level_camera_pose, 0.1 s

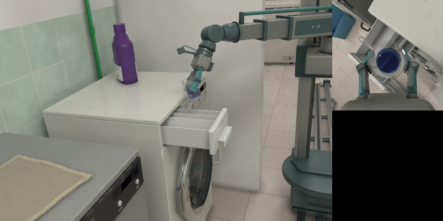R 55 406 1184, -45 81 -37, -30 25 92, 55. Base. Camera 1323, -4 38 92, 100 10 0
R514602546455581463470525592055 B500500500

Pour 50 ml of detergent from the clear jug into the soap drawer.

R517604531468583455468535588050
